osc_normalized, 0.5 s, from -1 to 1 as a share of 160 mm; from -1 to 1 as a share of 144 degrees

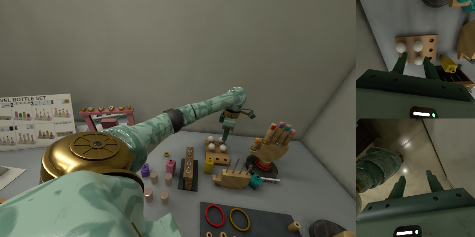R 332 -377 143, -1 0 -100, 51 -86 0, 54. L 586 361 132, -2 1 -100, -84 -55 1, 43. Base. Head 58 34. Camera 124 75 564, 44 70 -56, 85 -53 0

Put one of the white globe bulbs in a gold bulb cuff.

[0.000, 0.000, 0.000, 0.000, 0.000, 0.000, 0.01, 0.083, 0.072, -0.049, -0.001, -0.002, 0.136, 0.09, 0.000, 0.000, 0.000, 0.000, 0.000]
